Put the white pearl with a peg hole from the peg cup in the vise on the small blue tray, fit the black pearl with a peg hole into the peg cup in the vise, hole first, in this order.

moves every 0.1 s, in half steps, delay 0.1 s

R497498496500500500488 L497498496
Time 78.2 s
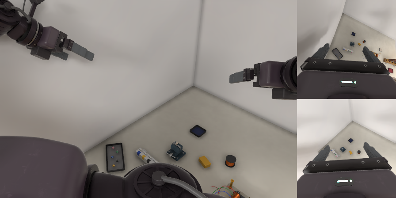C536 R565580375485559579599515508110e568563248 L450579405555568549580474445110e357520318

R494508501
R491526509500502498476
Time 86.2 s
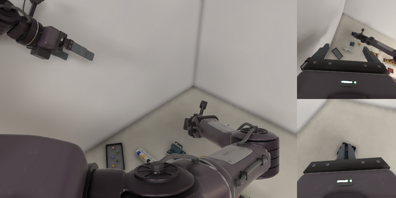C536 R554686451521565573596500472009e555601336 L450578405555568548580474445110e357519317

R498514498
R498512498
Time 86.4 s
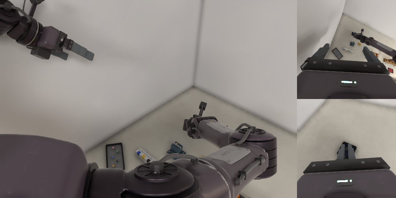C536 R553687451522565573596500472009e555601336 L450578405555568548580474445110e357519317

R498508498
R497506496500500498510
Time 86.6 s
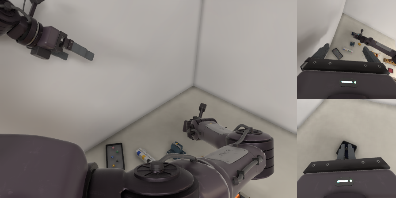C536 R553689451522565573596500472009e554602337 L450578405555568548580474445110e357519317

R497502496500500498507
hold
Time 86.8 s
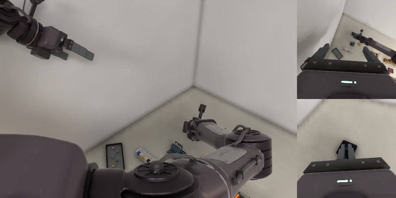C536 R553690451522565573596500472009e553603337 L450578405555568548580474445110e357519317

hold
hold
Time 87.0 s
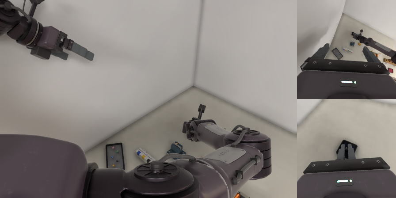C536 R553690451522565573596500472010e553603337 L450578405555568548580474445110e357519317

hold
hold
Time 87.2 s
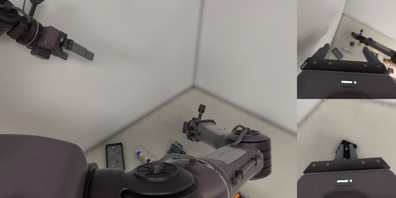C536 R553690451522565573596500472016e553603337 L450578405555568548580474445110e357519317

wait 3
R499498496
hold
hold
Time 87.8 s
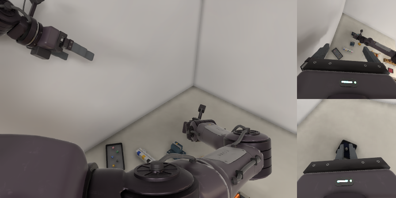C536 R553690451522565573596500472016e553603337 L450578405555568548580474445110e357519317

hold
R497490496e499492506
R493480493500502500500
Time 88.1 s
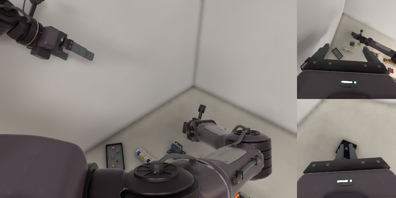C536 R553690451522565573596500472016e553603337 L450578405555568548580474445110e357519317

R483464490502504500500
R467452482502506500514 L497498496
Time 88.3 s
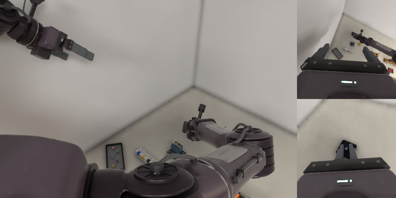C536 R553689451522565573596500471016e555601337 L450579405555568548580474445110e357520317

R454438474500508500500
R441434467500510500500
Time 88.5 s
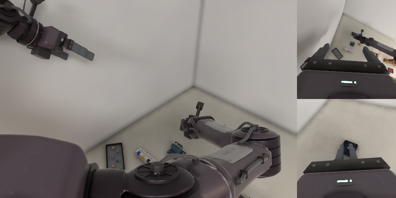C536 R548682448525564573595500468016e559597334 L450579405555568548580474445110e357520317

R430444463502512500500
R424458460500514500500
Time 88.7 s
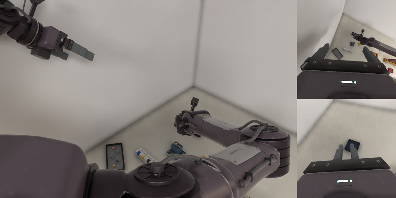C536 R543677445527564572594500465030e560596334 L450578405555568548580474445110e357520317

R417474455500514500500
R411488453500516498500
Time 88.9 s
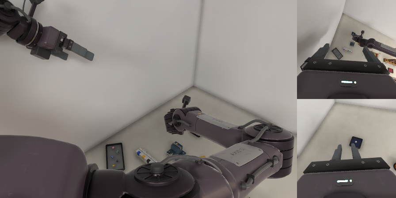C536 R535672441530564571592500461030e560596333 L450578405555568548580474445110e357520317

R407498450500516498500
R407498450502516500500
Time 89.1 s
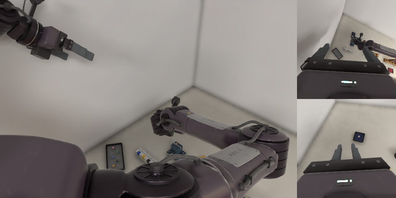C536 R526670436534564569590500456030e558599335 L450579405555568548580474445110e357520317

R406500448502518500500
R407500450500518498500
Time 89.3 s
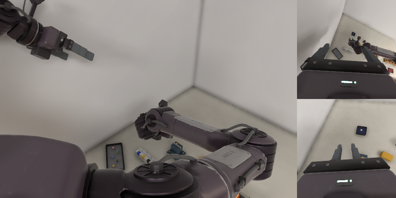C536 R515670431538563567587500450030e553603337 L450579405555568548580474445110e357520317

R407500450500516498500
R408500448502516500500
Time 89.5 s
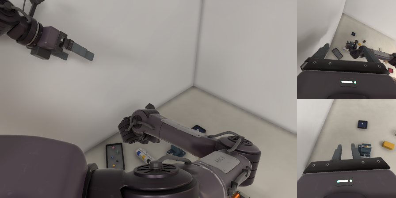C536 R505670425543563565583500445030e546611338 L450579405555568548580474445110e357520317

R411500449502516500500
R415504451500516498500
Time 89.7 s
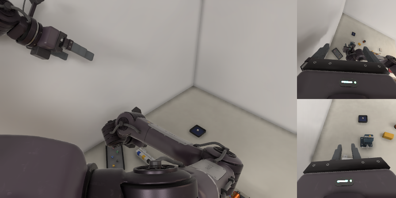C536 R495670420547562562580500440030e538620337 L450579405555568548580474445110e357520317

R423514456500514498500
R434522462502512500500
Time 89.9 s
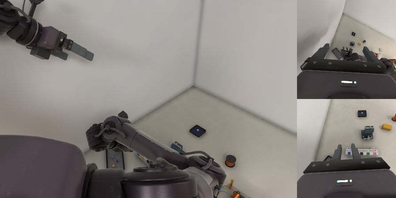C536 R485671414551562559576500435030e529626336 L450579405555568548580474445110e357520317

R445532469502510500500
R454540474500508500500
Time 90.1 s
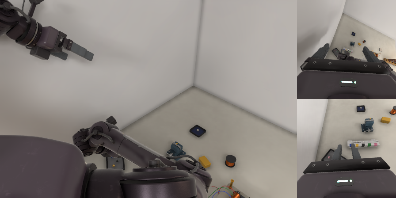C536 R478674410554562557573500431030e523628336 L450579405555568548580474445110e357520317

R458540475500508500500
R461538477502506500500
